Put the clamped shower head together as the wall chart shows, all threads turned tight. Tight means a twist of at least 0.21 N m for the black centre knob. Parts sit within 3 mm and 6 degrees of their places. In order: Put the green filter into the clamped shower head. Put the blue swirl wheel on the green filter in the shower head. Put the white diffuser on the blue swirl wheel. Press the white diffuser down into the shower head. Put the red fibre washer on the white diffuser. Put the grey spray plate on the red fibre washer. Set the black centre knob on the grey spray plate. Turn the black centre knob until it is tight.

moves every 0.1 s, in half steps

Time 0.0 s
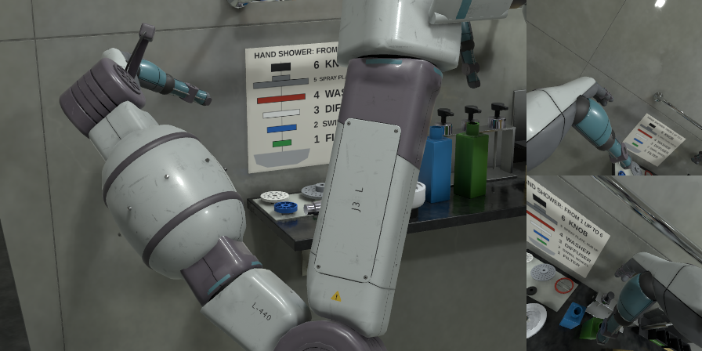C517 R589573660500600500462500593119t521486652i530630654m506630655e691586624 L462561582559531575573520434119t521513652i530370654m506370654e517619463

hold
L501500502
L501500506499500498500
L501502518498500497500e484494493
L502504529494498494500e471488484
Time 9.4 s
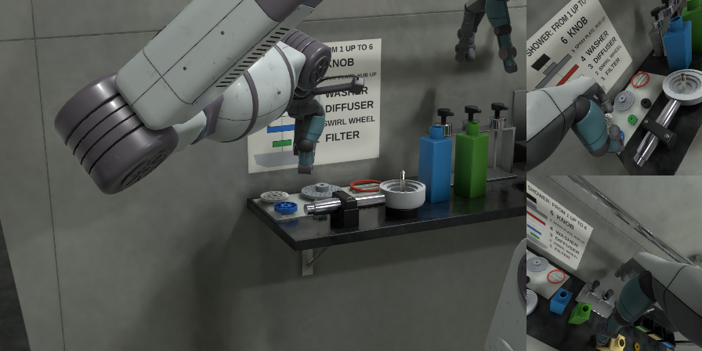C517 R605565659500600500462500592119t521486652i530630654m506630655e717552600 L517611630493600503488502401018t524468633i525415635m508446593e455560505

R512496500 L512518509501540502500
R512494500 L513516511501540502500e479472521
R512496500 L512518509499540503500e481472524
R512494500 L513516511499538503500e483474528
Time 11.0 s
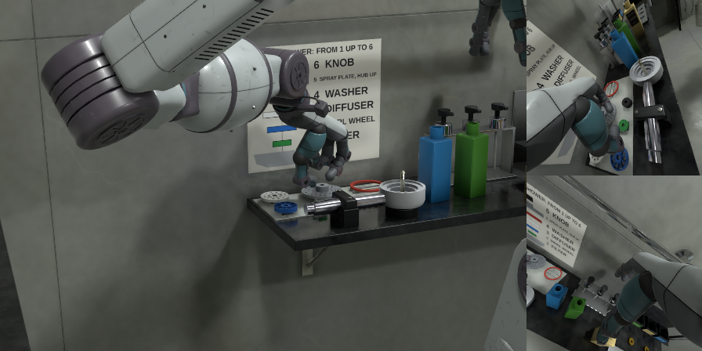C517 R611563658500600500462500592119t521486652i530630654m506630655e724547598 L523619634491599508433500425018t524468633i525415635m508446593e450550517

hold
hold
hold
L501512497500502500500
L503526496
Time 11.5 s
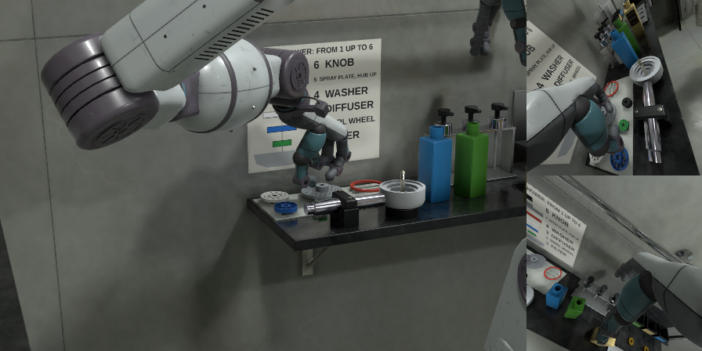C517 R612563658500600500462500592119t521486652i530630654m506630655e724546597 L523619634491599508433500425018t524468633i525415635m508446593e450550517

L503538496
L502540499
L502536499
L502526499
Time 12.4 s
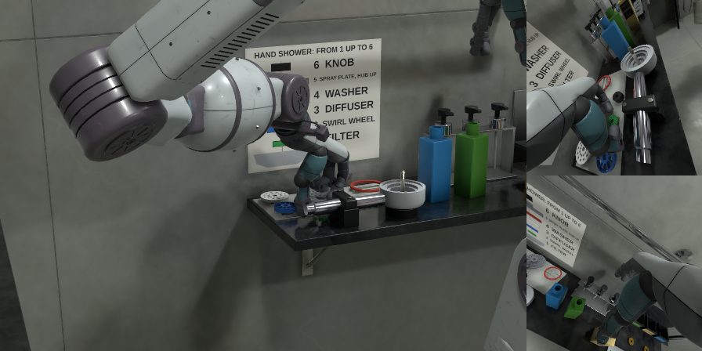C517 R612563658500600500462500592119t521486652i530630654m506630655e724546597 L524629634491599508433500426017t524468633i525415635m508446593e452554516

Lt500492500i501508500
Lt500490500i501510500
Lt500492500i500505500
Lt500504499i500501499m500500499
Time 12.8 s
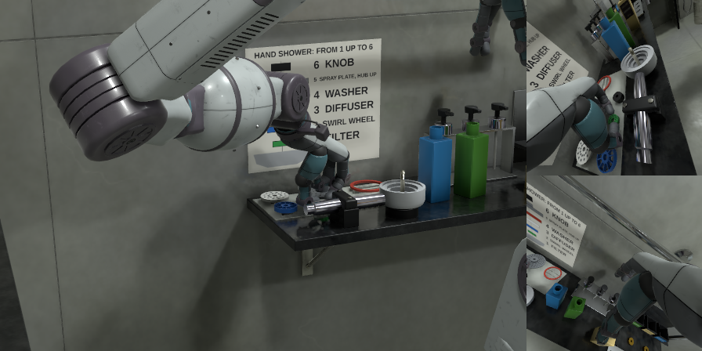C517 R612563658500600500462500592119t521486652i530630654m506630655e724546597 L524628634491599508433500426009t524462635i526421637m508446593e452554516

Lt501502498i501503498m500500497
Lt501501497i501504497m500501496
Lt500497498i501505498m500500496
Lt500496499m500500496
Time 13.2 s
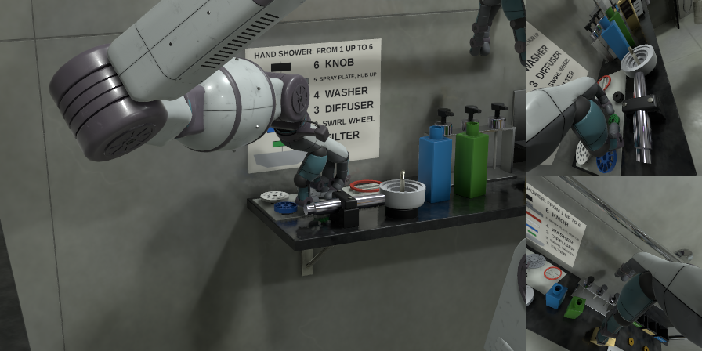C517 R612563658500600500462500592119t521486652i530630654m506630655e724546597 L524629634491599508433500426010t525464633i527422635m508446589e452554516

Lm500500496
Lm500500496
Lm500500496
Lm500500496
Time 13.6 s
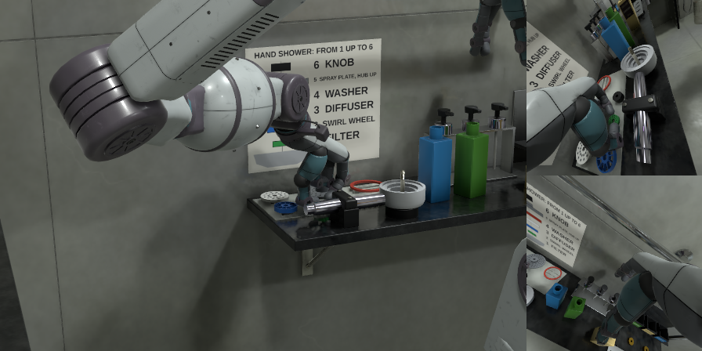C517 R612563658500600500462500592119t521486652i530630654m506630655e724546597 L524629634491599508433500426010t525464633i527423635m509446584e452554516

L500494500
L500486500m500500496
L500470500
L500454500
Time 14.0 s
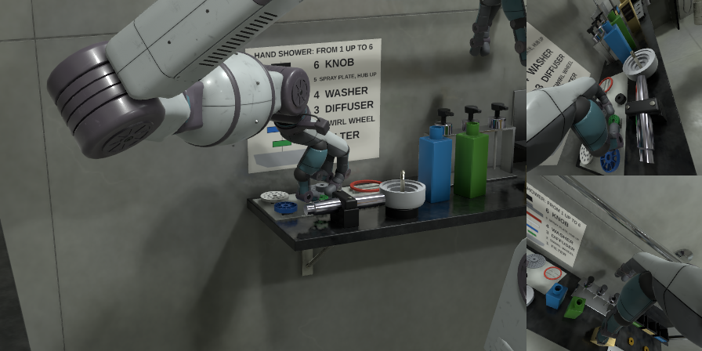C517 R612563658500600500462500592119t521486652i530630654m506630655e724546597 L524625634491599508433500426010t525464633i527423635m509446580e451553516

L512442498500496500500i501505499m500498498
L534440495500488500500
L561446491500478500500
L584454490500470500500
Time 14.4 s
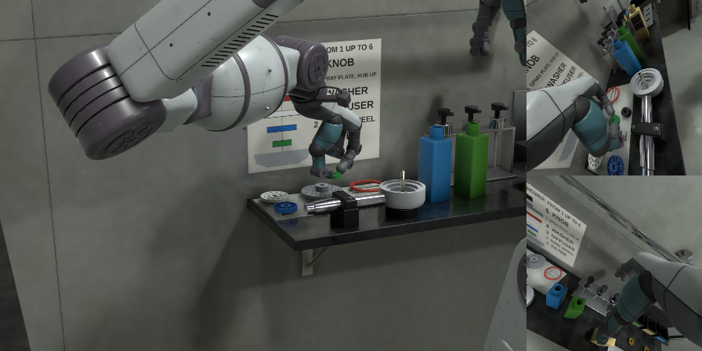C517 R612563658500600500462500592119t521486652i530630654m506630655e724546597 L532613632490599507441500419011t525464633i527423636m509444578e452553517

L596462488500466500500
R500500500 L596464488500466500500e559558531
L585466489500470500500
L575472490499474503500
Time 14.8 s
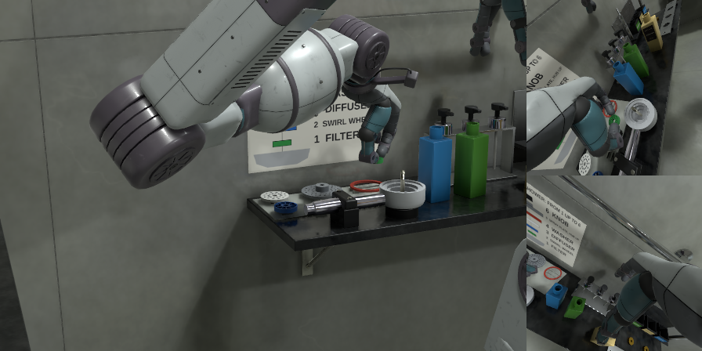C517 R612563658500600500462500592119t521486652i530630654m506630655e724546598 L550606630490599505460500408011t525464633i527423636m509444578e463565522

L558480493499478503500
L544490496500484500500
L526502497500492500500
L512510498
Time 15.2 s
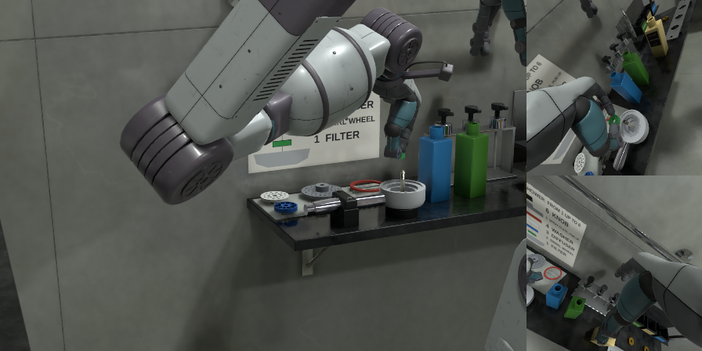C517 R612563658500600500462500592119t521486652i530630654m506630655e724546598 L557604628489599503469500405011t525464633i527423636m509444578e471571525

L502512499
L498512501
L500510500
hold
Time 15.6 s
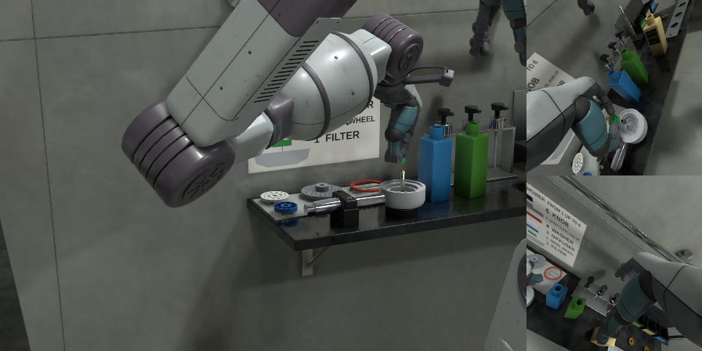C517 R611563658500600500462500592119t521486652i530630654m506630655e724546598 L558607628488599504469500405011t525464633i527423636m509444578e472572525

hold
hold
L503502498
L510502497
L514504497
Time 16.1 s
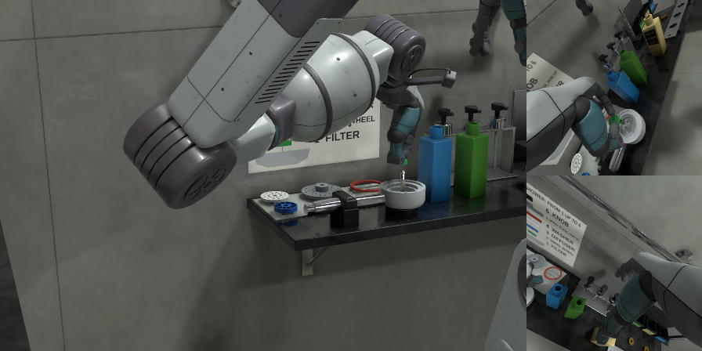C517 R611563658500600500462500592119t521486652i530630654m506630655e724546598 L559607628489599504469500405011t525464633i527423636m509444578e473572525

L512504498
L508510498
L503514498
L500516500
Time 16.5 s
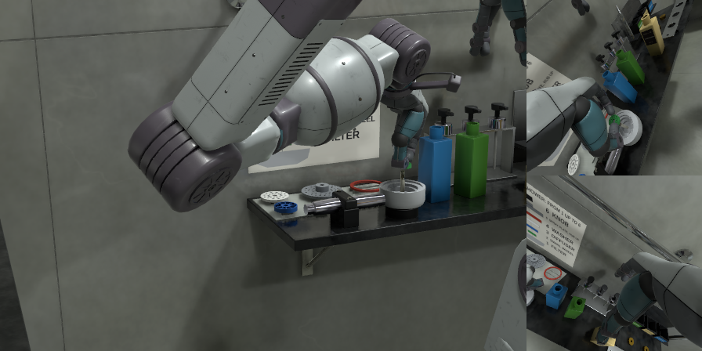C517 R612563658500600500462500592119t521486652i530630654m506630655e724546598 L560609628488599503469500405011t525464633i527423636m509444578e474573525

L500514500
L500512500
L500510500
L500506500
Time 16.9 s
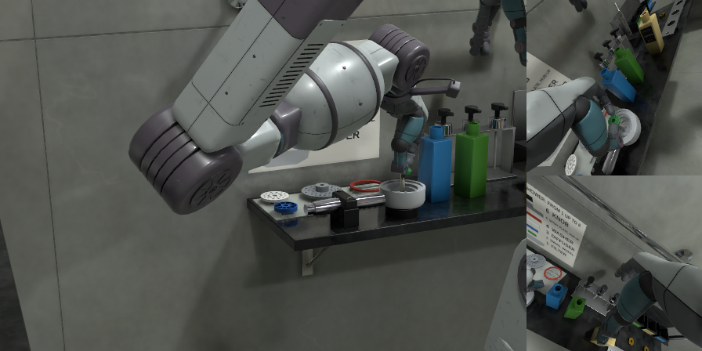C517 R612563658500600500462500592119t521486652i530630654m506630655e724546598 L560611628488599504469500405011t525464633i527423636m509444578e474574524

hold
hold
L498502501
L496502500
L494502501500498491500
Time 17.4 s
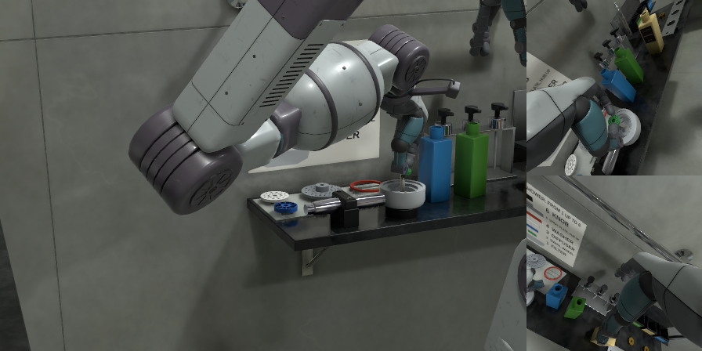C517 R612563658500600500462500592119t521486652i530630654m506630655e724546598 L560611628489599504469500405011t525464633i527423636m509444578e474574524

L496502500497498483500
L496504500496500480500
L497504502496500480500
L498506501497500486500
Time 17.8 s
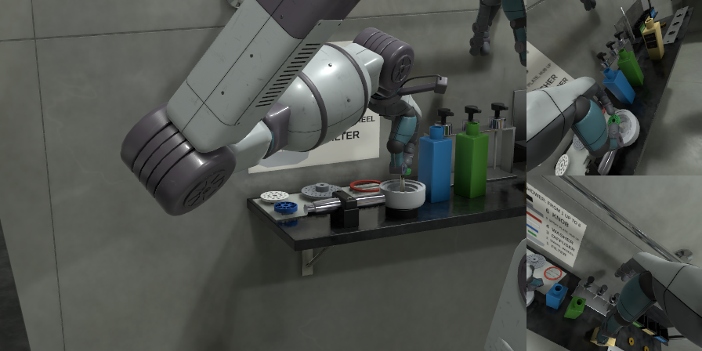C517 R612563658500600500462500592119t521486652i530630654m506630655e724546598 L560612628499600501469501405011t525464633i527423636m509444578e472573521

hold
L500504500
L500504500
hold
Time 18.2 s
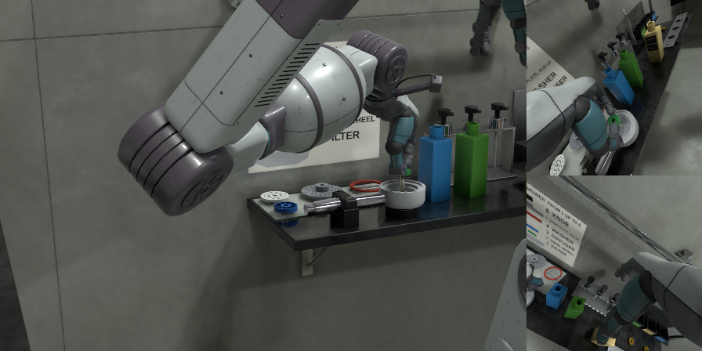C517 R612563658500600500462500592119t521486652i530630654m506630655e724546598 L560612628504600500469501405011t525464633i527423636m509444578e472573520

hold
hold
L500510500t500493498i500507497m500501501
L500520500t501492497i501508496e498498497
L500526500t500491497i501509496
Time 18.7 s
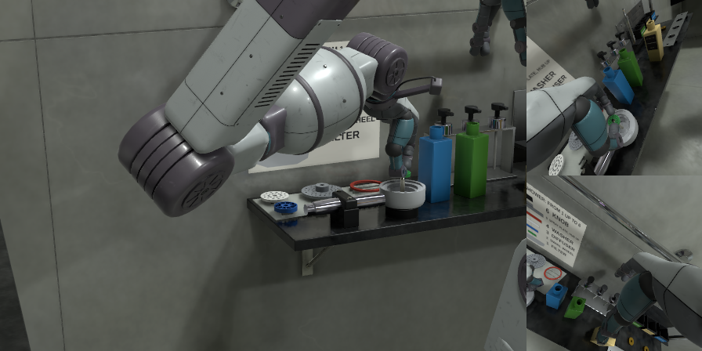C517 R612563658500600500462500592119t521486652i530630654m506630655e724546597 L560614628504600500469501405010t524464633i526423635m509445579e472573519

L498526501t501491497
L500528500
L500524500t500493497i501507497
L498516501t500498499i500502499
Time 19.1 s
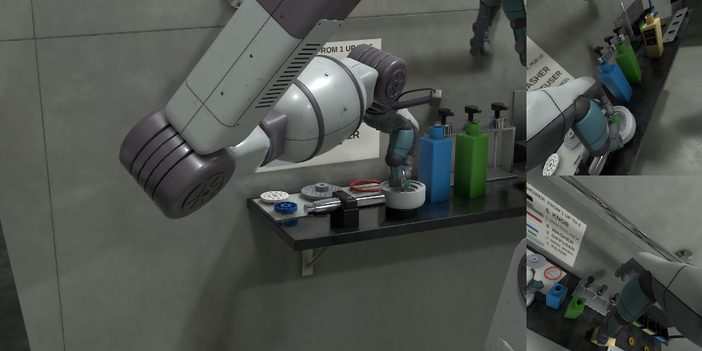C517 R612563658500600500462500592119t521486652i530630654m506630655e724546597 L560618628504600500469501405010t525464634i526423635m509445579e472574518

Lt500501500i500499500
hold
L500502500t500502500
Lt500502500i500498500
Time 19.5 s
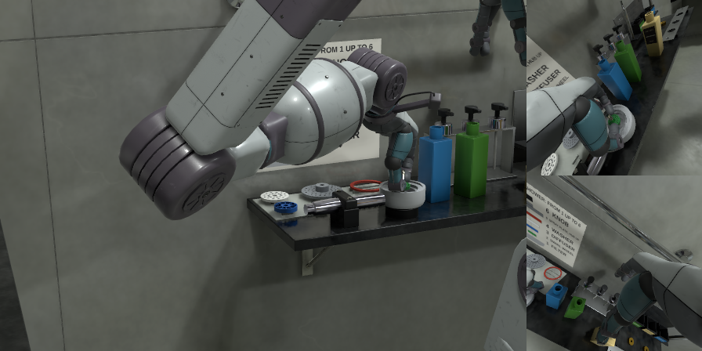C517 R612563658500600500462500592119t521486652i530630654m506630655e724546597 L560619628503600500469501405012t525466633i526422635m509445579e472574518

Lt500504500i499496500
Lt500504500i499493500m500501504
Lt499502500m500500507
Lm500500507
